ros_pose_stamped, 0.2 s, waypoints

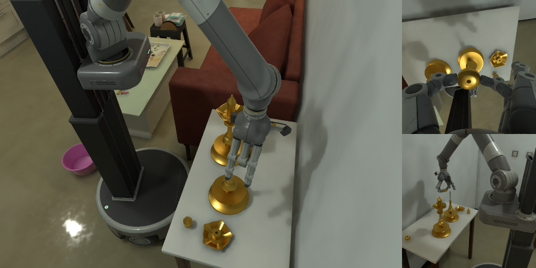R 552 -306 998, 1 -2 -100, -36 -93 1, 43, tips 0 -35 158, 30 100 174, 0 32 160, -30 100 174. Base. Camera 467 -830 1672, -8 66 -74, 100 8 -4
pose: {position: {x: 0.5523, y: -0.3064, z: 0.9977}, orientation: {x: 0.983, y: -0.181, z: 0.005, w: 0.009}}
gripper: {position: 0.0430}
thumb: {thumb_x: 0.0000, thumb_y: -0.0348, thumb_z: 0.1581}
index: {index_x: 0.0303, index_y: 0.1004, index_z: 0.1744}
middle: {middle_x: 0.0000, middle_y: 0.0315, middle_z: 0.1600}
ring: {ring_x: -0.0303, ring_y: 0.1004, ring_z: 0.1744}
base: {forward: 0.0000, left: 0.0000, turn_left: 0.000}

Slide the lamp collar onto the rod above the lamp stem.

pose: {position: {x: 0.5176, y: -0.3084, z: 1.0236}, orientation: {x: 0.986, y: -0.168, z: 0.001, w: 0.004}}
gripper: {position: 0.0285}
thumb: {thumb_x: 0.0000, thumb_y: -0.0266, thumb_z: 0.1553}
index: {index_x: 0.0303, index_y: 0.1003, index_z: 0.1745}
middle: {middle_x: 0.0000, middle_y: 0.0189, middle_z: 0.1552}
ring: {ring_x: -0.0303, ring_y: 0.1003, ring_z: 0.1745}
base: {forward: 0.0001, left: 0.0000, turn_left: 0.000}
